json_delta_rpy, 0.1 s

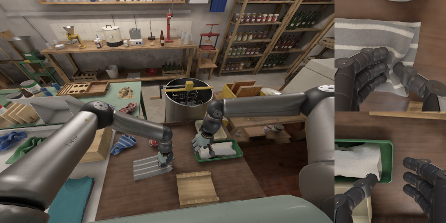R 409 -239 150, -1 -1 -100, -11 99 -1, 38, tips 0 -28 145, 23 27 147, 0 27 147, -23 27 147. L 399 -30 17, 0 -1 -100, 10 -99 1, 7, tips 0 13 143, 23 -12 145, 0 -12 145, -23 -11 145. Base. Camera 134 -10 778, 68 -7 -73, -11 -99 0

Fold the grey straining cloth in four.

{"left": {"position": {"x": 0.3, "y": -0.4, "z": 0.1}, "grip": 0.09, "thumb": {"thumb_x": 0.0, "thumb_y": 1.0, "thumb_z": 0.7}}}
